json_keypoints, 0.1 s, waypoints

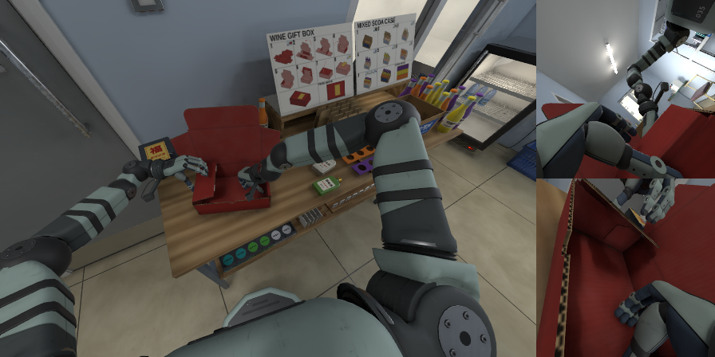R 524 -54 813, 3 2 -100, 86 52 4, 50, tips -10 -21 93, 17 42 103, 4 41 104, -10 46 102. L 541 78 915, -13 -79 -60, 11 59 -80, 59, tips 37 25 94, 18 -46 106, 3 -46 106, -11 -46 102. Base. Camera 125 -19 1367, 59 -18 -79, -28 -96 0
{"right": {"points": [520.3, -56.2, 933.0, 493.7, -71.8, 811.9, 553.8, -35.6, 814.3], "thumb": [-9.6, -21.3, 93.3], "index": [17.1, 41.5, 103.5], "middle": [4.1, 41.4, 103.6], "ring": [-10.4, 46.2, 102.2]}, "left": {"points": [556.7, 172.6, 986.4, 545.4, 100.6, 883.2, 537.1, 54.4, 946.4], "thumb": [36.6, 25.2, 94.0], "index": [17.7, -45.9, 105.8], "middle": [3.1, -46.4, 105.7], "ring": [-10.8, -46.0, 102.1]}, "base": [0.0, 0.0, 0.000]}

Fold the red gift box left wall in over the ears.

{"right": {"points": [518.1, -57.7, 919.6, 487.7, -76.4, 799.3, 550.6, -38.1, 800.0], "thumb": [-9.2, -22.3, 92.6], "index": [14.7, 46.0, 106.0], "middle": [4.2, 45.6, 106.1], "ring": [-10.5, 47.0, 102.2]}, "left": {"points": [557.6, 158.5, 987.1, 547.5, 94.9, 879.0, 538.4, 45.4, 935.4], "thumb": [37.1, 22.1, 95.5], "index": [18.0, -45.7, 105.5], "middle": [3.0, -46.3, 105.5], "ring": [-10.8, -45.8, 102.0]}, "base": [0.0, 0.1, 0.000]}
